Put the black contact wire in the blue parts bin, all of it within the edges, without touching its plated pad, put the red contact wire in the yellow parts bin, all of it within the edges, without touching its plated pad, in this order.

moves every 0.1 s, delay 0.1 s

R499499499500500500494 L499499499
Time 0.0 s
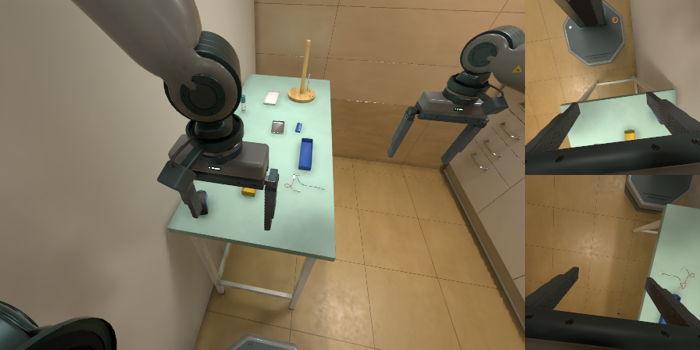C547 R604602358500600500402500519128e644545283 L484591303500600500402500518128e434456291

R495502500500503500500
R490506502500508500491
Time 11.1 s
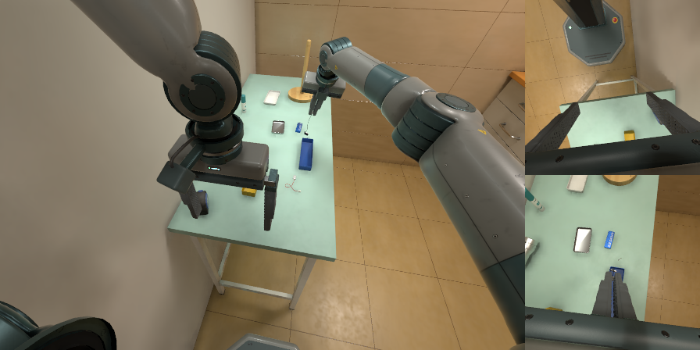C547 R548617438498591541598510484005e575557329 L487593306500600499402500518128e437458294

hold
hold
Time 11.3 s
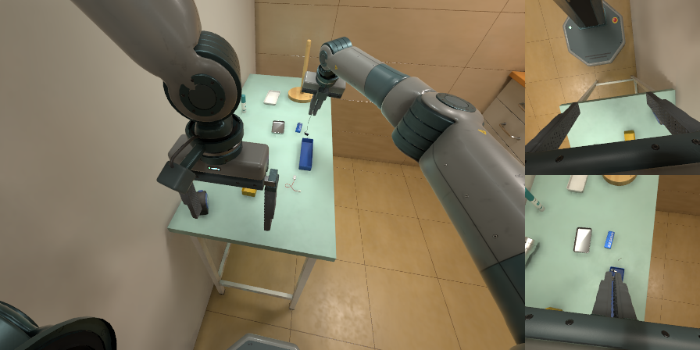C547 R548617438498591541598510484005e575557329 L487593306500600499402500518128e437458294

hold
hold
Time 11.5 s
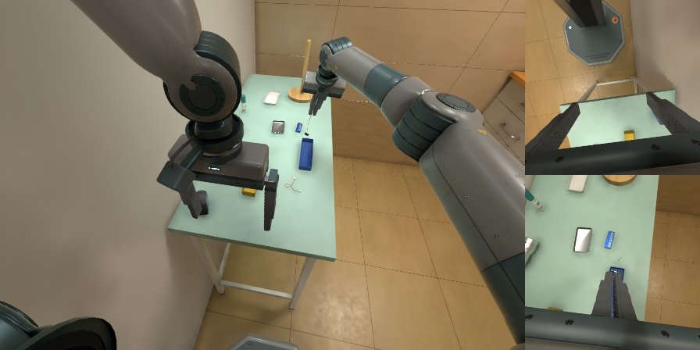C547 R548617438498591541598510484005e575557329 L487593306500600499402500518128e437458294

hold
R501505498
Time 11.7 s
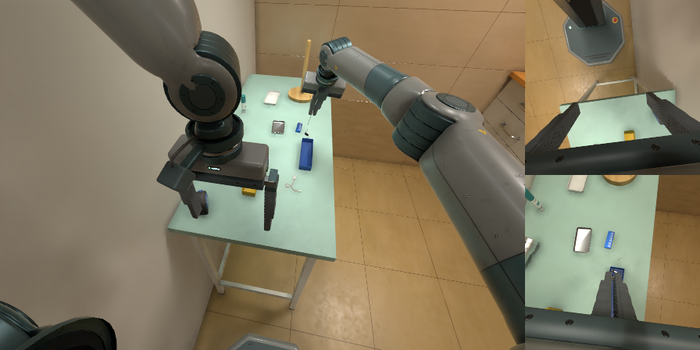C547 R548617438498591541598510484005e575557329 L487593306500600499402500518128e437458294

R503513497
R504523496
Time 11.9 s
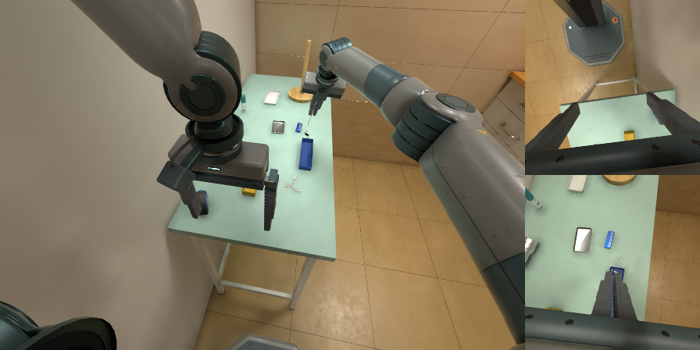C547 R549619438498591541598509484005e575558329 L487593306500600500402500518128e437458294

R505530495500501500500
R503532489497501500500
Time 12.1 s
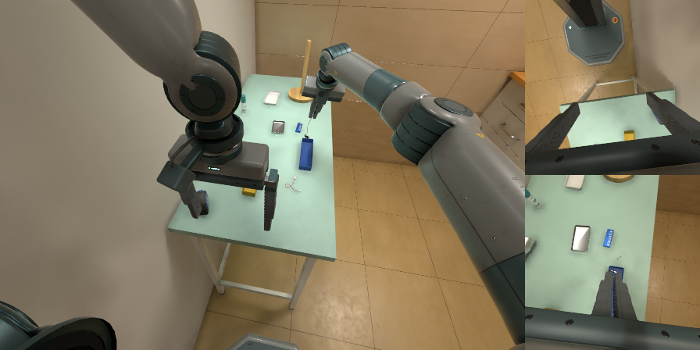C547 R550624438498591541598509484005e576560328 L487593306500600500402500518128e437458294

R500532481493500500500
R496529470489500500500
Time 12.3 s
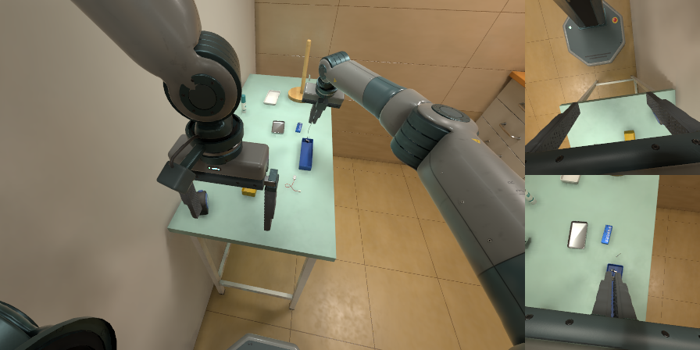C547 R550628436498592539598509483005e576563328 L487593306500600499402500518128e437458294

R493527461485500500500
R491527455482500499500
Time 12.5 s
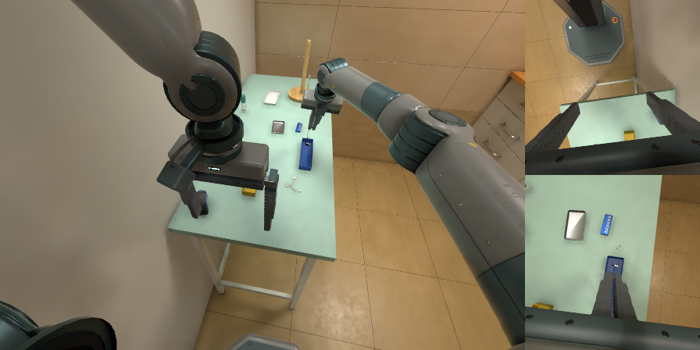C547 R549633431498595532598508483005e576565328 L487593306500600499402500518128e436458293

R490529452481500499500
R490533453481500499500
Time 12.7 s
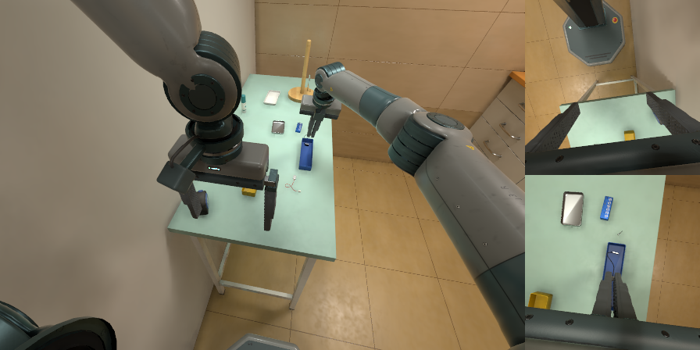C547 R547638424499597522598506482005e575566328 L487593306500600500402500518128e437458294

R491536456482500499500
R492538463485500499500
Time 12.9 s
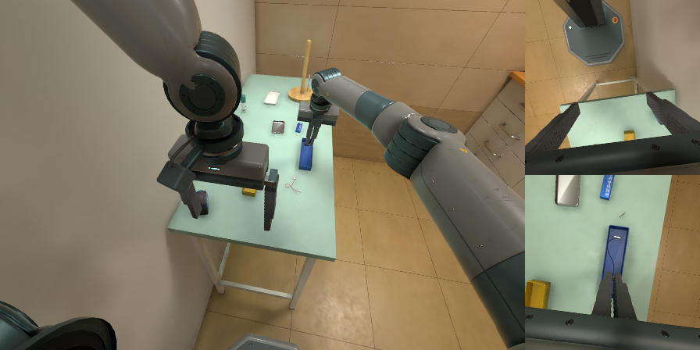C547 R545645416499599510598503482005e573569328 L487593306500600500402500518128e437458294

R494538471489500499500
R496535481
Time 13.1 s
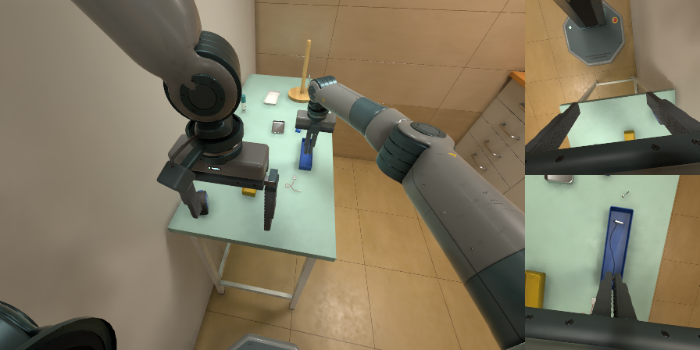C547 R545650413500600505598501482005e570572328 L487593306500600499402500518128e437458294

R498532488
R500526494500500500500
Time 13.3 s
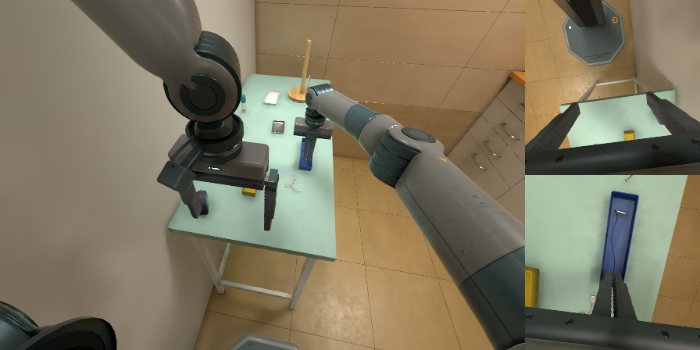C547 R544655411500600503598501482005e568575327 L487593306500600499402500518128e437458294

R500520496502500500500
R501513497
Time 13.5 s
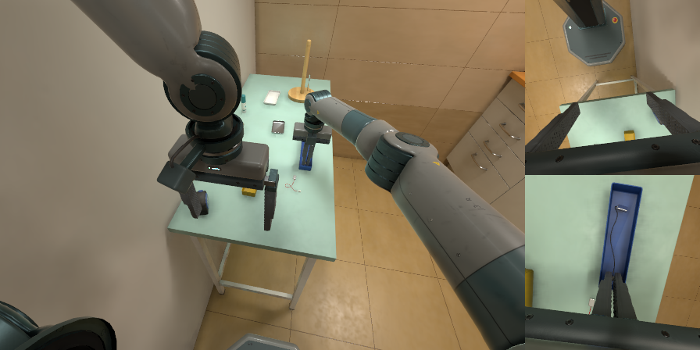C547 R544659410500600503598501482005e568577327 L487593306500600499402500518128e437458294

R501506498501500500510
R500501498500500501507
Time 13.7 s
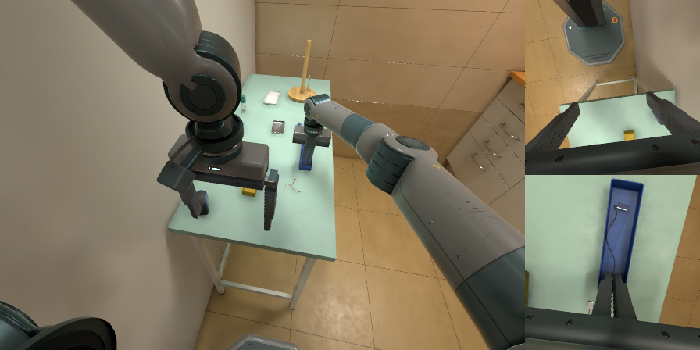C547 R544661410500600504598501482009e569578326 L487593306500600500402500518128e437458294

hold
hold
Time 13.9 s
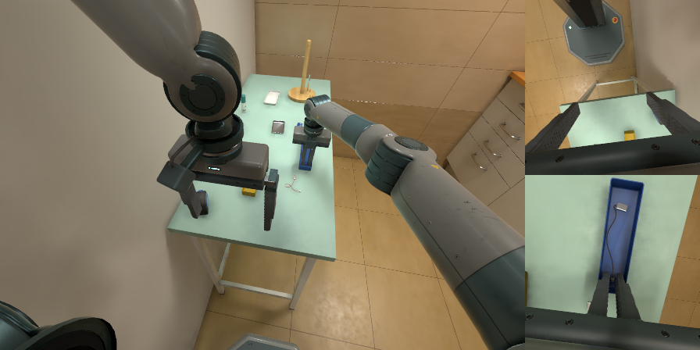C547 R544661410500600504598501482012e568578327 L487593306500600500402500518128e436458294

hold
hold
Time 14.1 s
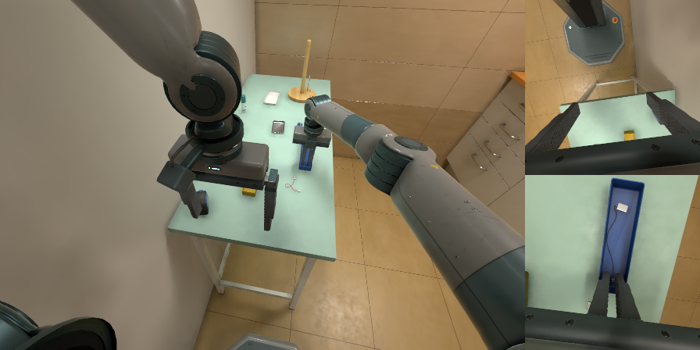C547 R544661410499600504598501482012e568578327 L487593306500600500402500518128e437458294

hold
hold
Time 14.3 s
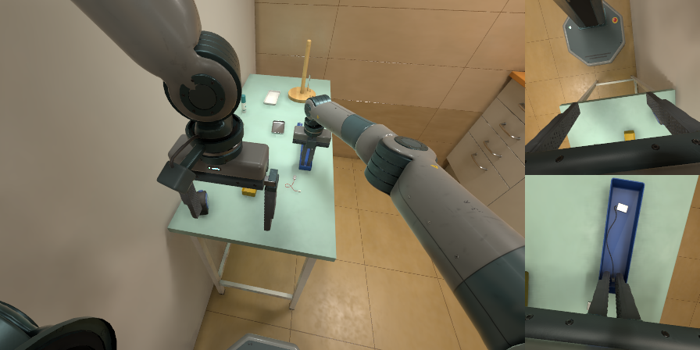C547 R544661410499600504598501482012e568578327 L487593306500600499402500518128e437458294

R501499496
hold
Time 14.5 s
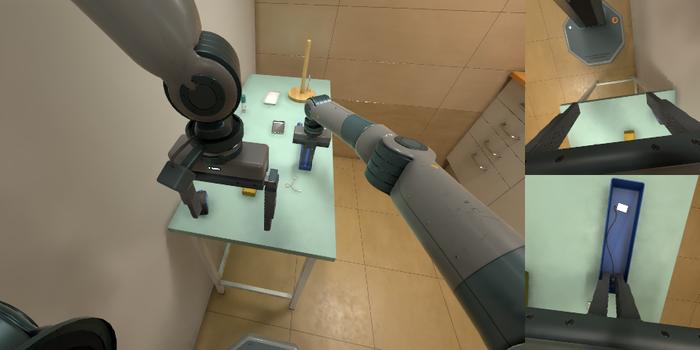C547 R544661410499600504598501482012e568578327 L487593306500600499402500518128e437458294

hold
hold
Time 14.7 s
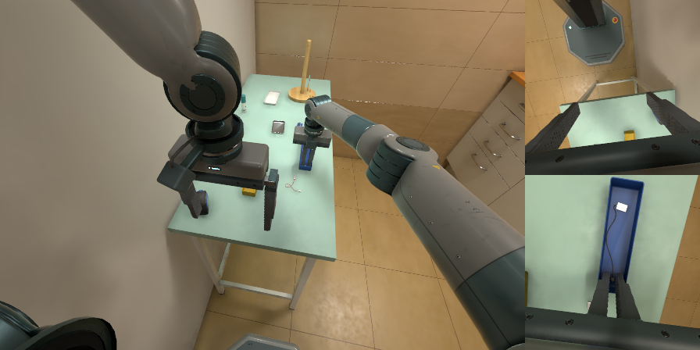C547 R544661410499600504598501482012e569578326 L487593306500600499402500518128e437458294

hold
R500491497
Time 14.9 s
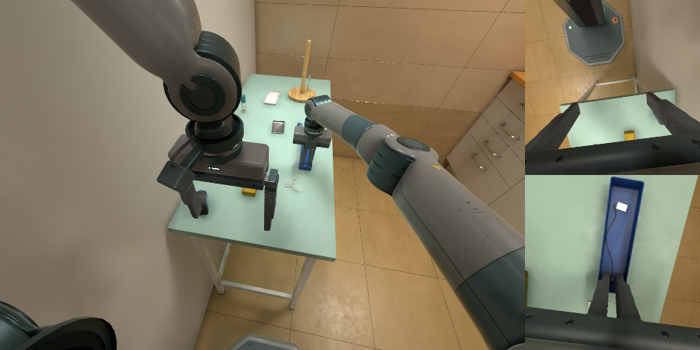C547 R544661410499600504598501482012e569578326 L487593306500600499402500518128e437458294

R500482496501499500500
R500469494501497500500
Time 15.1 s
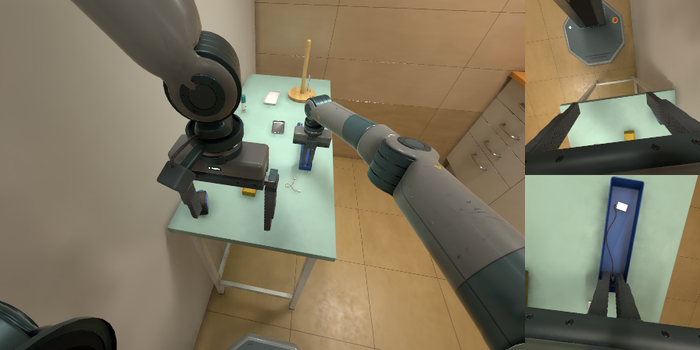C547 R544659410499600504598501482012e571577326 L487593306500600499402500518128e437458294

R500461491500493499500
R498460487500488499500
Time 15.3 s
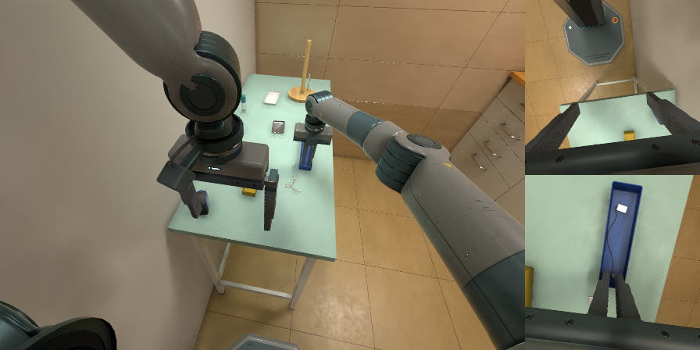C547 R544652408500600505599501486012e576575326 L487593306500600499402500518128e437458293

R497467483499483499500
R496477482499480500500
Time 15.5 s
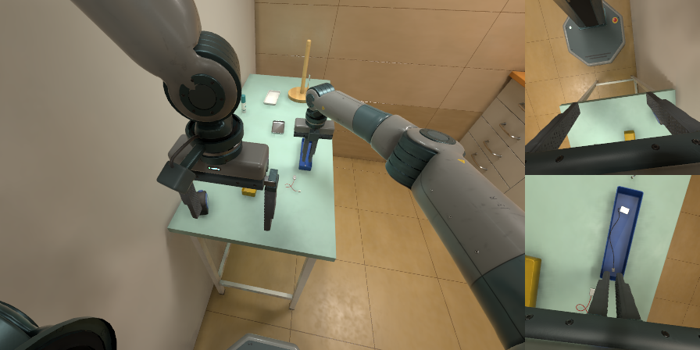C547 R544648407500600505600500493012e580572326 L487593306500600499402500518128e436458294

R495485481499477500510
R496491482499476499500
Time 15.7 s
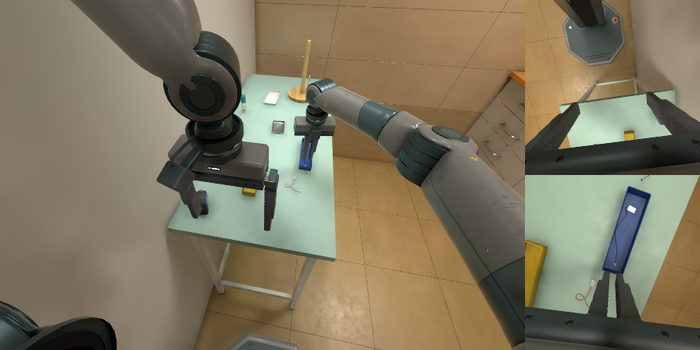C547 R543645404500600504600500504022e583571326 L487593306500600499402500518128e436458294

R496494482499475499500
R496496483499476499500
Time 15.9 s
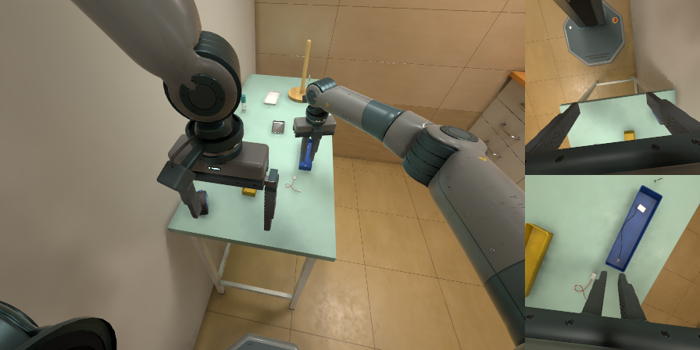C547 R542644402500600504598499518022e586571325 L487593306500600499402500518128e436458294

R495498483499476500500
R495499483499475500500
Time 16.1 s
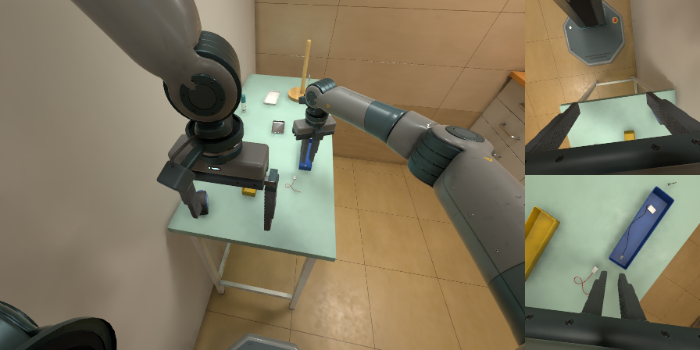C547 R542644399500600504595499531022e588571325 L487593306500600499402500518128e436458294

R496499483499475500500
R495500483499475499500
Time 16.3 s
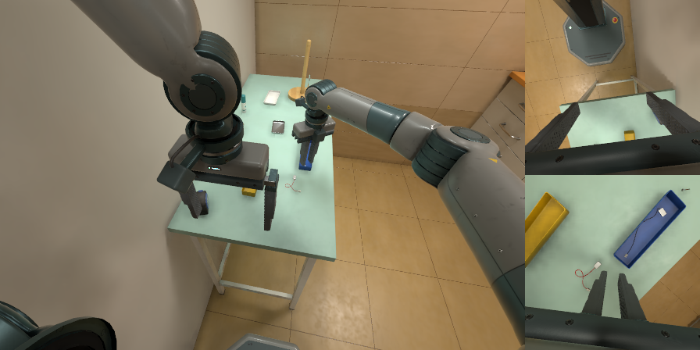C547 R541644397499600503590499544022e590571324 L487593306500600499402500518128e437458294

R495500483499476499500
R495500483499476499500
